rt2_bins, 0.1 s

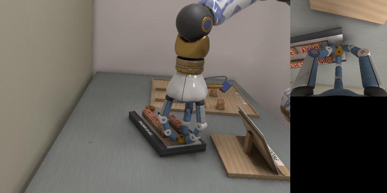R 589 307 44, -1 0 -100, 34 94 -1, 24, tips 0 -18 147, 18 10 147, -19 10 147. Base. Camera 697 946 347, -2 -95 -32, -100 0 6

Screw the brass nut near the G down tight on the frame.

0 128 128 128 128 128 128 255 128 135 123 121 124 121 137 123 121 128 128 128
